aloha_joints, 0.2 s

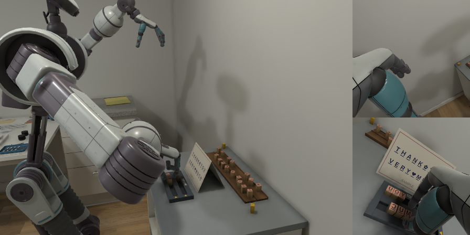R joints 67 51 -95 136 10 -87 96, 455 -116 54, 3 0 -100, 100 -7 3, 11, tips 21 36 153, 23 78 155, 9 56 80. L joints 18 89 37 123 90 -92 32, 480 462 583, 0 0 -100, -100 0 0, 119, tips 21 14 152, 30 -130 154, 6 -130 154. Torso joints 531. Base. Camera 278 -1092 619, 20 93 -30, 97 -22 -3
[0.307, 1.548, 0.639, 2.149, 1.579, -1.610, 0.566, 1.00, 0.021, 0.014, 0.152, 0.030, -0.130, 0.154, 0.006, -0.130, 0.154, 1.177, 0.899, -1.662, 2.380, 0.168, -1.519, 1.668, 0.09, 0.021, 0.036, 0.153, 0.023, 0.078, 0.155, 0.009, 0.056, 0.080, 0.531, 0.000, 0.000, 0.000]

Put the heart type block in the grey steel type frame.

[0.309, 1.548, 0.641, 2.147, 1.580, -1.611, 0.564, 1.00, 0.021, 0.014, 0.152, 0.030, -0.130, 0.154, 0.006, -0.130, 0.154, 1.245, 0.885, -1.614, 2.447, 0.271, -1.603, 1.650, 0.09, 0.021, 0.037, 0.153, 0.023, 0.080, 0.155, 0.009, 0.055, 0.085, 0.530, 0.000, 0.000, 0.000]
